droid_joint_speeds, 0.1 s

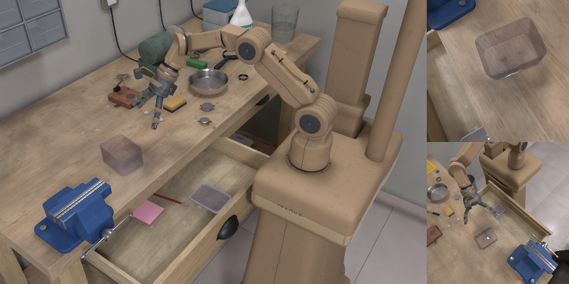R joints 86 44 67 22 69 -3, 214 -437 312, 58 -22 -79, -48 -87 -11, 106, tips 0 -75 115, 10 74 116, -10 74 116. Torso joints 476. Camera 913 281 1007, -64 -44 -63, -57 82 -1

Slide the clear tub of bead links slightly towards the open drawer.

[0.11, 0.84, -1.06, 0.09, 0.48, -0.72, 0.00, 0.000, 0.000, 0.000, 0.000, 0.000, 0.000, 0.000, 0.000, 0.000, 0.000]
